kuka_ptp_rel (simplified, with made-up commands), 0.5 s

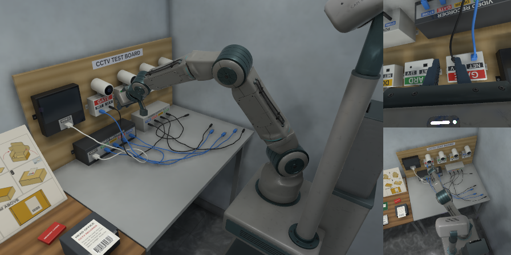R joints -43 31 -35 91 -9 19 36, 730 139 229, 73 -12 -67, 16 99 1, 28. Torso joints 421. Base. Camera -84 785 717, 49 -71 -51, -81 -59 3

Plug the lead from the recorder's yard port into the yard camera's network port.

PTP_REL {A1 -8.92, A2 0.12, A3 -15.92, A4 11.53, A5 -1.12, A6 2.69, A7 14.84}
